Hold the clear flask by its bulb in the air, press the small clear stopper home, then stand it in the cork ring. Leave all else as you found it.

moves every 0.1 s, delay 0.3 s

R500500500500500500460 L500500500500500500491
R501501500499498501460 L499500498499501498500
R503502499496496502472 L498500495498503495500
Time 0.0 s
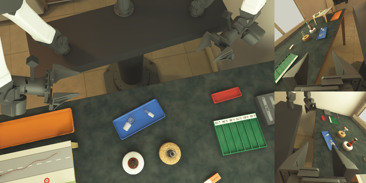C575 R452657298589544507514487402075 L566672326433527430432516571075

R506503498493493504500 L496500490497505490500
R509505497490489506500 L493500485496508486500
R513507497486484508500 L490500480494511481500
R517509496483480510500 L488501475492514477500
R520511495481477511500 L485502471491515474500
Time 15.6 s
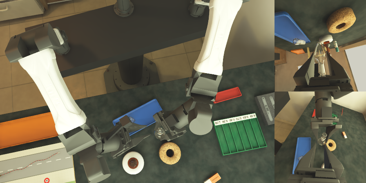C575 R506659259576563515531485406026 L521679256431558458552501415038

R462495498487517504500 L510492475499476502500
R467495499489514504500 L509496477499476502500
R476496499492510503500 L508504482500477502500
R484497499494507502500 L507512486501478502500
R492498500 L506515489501480502500
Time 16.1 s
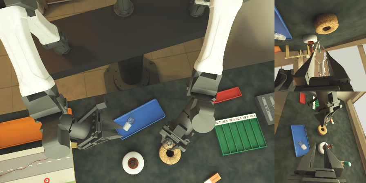C575 R486655257571567477505463407026 L527677246450557435581504442038

L505514491500484502500
L503511493500489501500
L502508495500493501500
L500505497499496500500
hold
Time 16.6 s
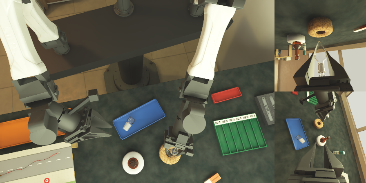C575 R479654257566567465498455410026 L531682240474558423596507474038

hold
hold
L500504498500500500500
L501508497
L500514497500501499500
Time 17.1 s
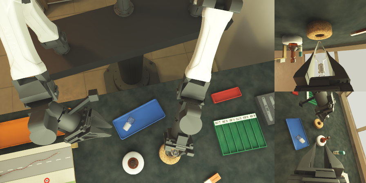C575 R479654257566567465498456410026 L531684239479558421598508480038

L502518497
L503517497
L503515497499500499500
L502513497
L502512498
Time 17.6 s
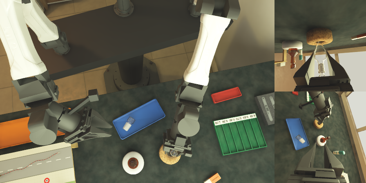C575 R479654257566567465498456410026 L532690239479559422598507479038

L503509498
L501506498
hold
L503504499
hold
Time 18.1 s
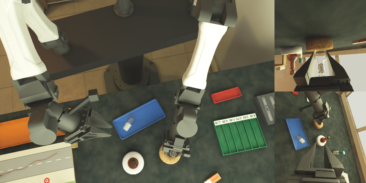C575 R479654257566567465498456410026 L532695238480559422598506479038

hold
L502504499500500500522
hold
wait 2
L501502500
L501498502499500500500
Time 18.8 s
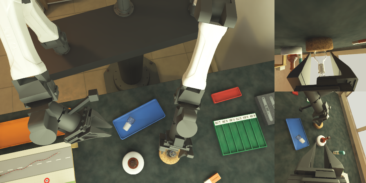C575 R479654257566567465498456410026 L532696238480559422598506479060

L502493505
L505489511
L505482517
L506474525
L507468531
L507468535
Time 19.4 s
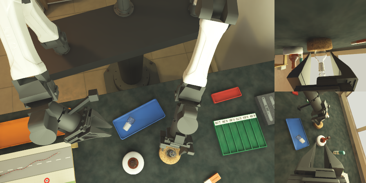C575 R479654257566567465498456410026 L533694241480559422598506479060

L507473537500500500500
L506480531
L503487522
L501494512
hold
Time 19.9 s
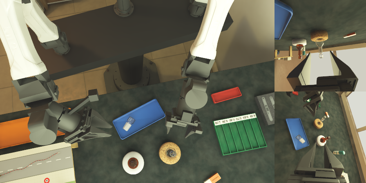C575 R479654257566567465498456410026 L536682255480558421598506479060

L502499503501500500500
hold
hold
hold
hold
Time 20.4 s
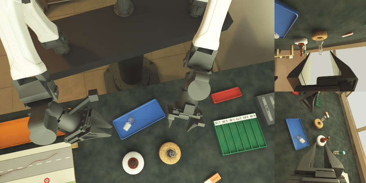C575 R479654257566567465498456410026 L537679261480558422598506479060

hold
hold
hold
hold
hold
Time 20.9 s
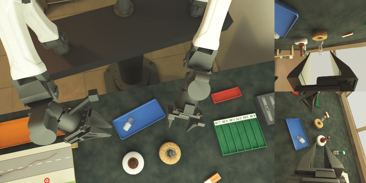C575 R479654257566567465498456410026 L537679261480559422598506479060

hold
hold
hold
hold
hold
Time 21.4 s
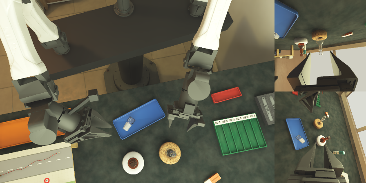C575 R479654257566567465498456410026 L537679261480559422598506479060

done
